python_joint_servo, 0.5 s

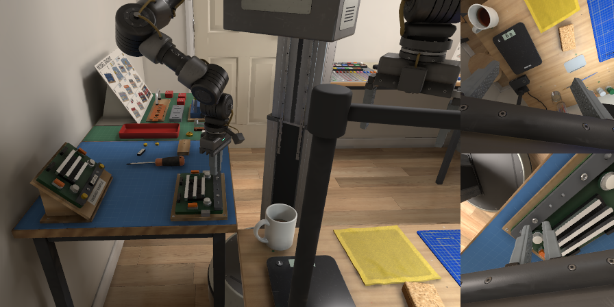R joints 67 1 -127 103 -59 -30 -88, 307 -68 69, 0 -2 -100, 99 15 0, 17. L joints -42 132 17 127 -46 6 152, 398 412 363, 0 0 -100, 0 100 0, 110. Torso joints 927. Camera 998 479 590, -72 -51 -47, -59 81 2
right.servo_j([1.173, 0.021, -2.208, 1.789, -1.038, -0.523, -1.532])
right.gripper.move(0.017)
left.servo_j([-0.739, 2.312, 0.300, 2.214, -0.810, 0.110, 2.648])
left.gripper.move(0.110)
torso.move(0.927)

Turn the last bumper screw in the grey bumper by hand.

right.servo_j([1.171, 0.023, -2.212, 1.797, -1.014, -0.532, -2.403])
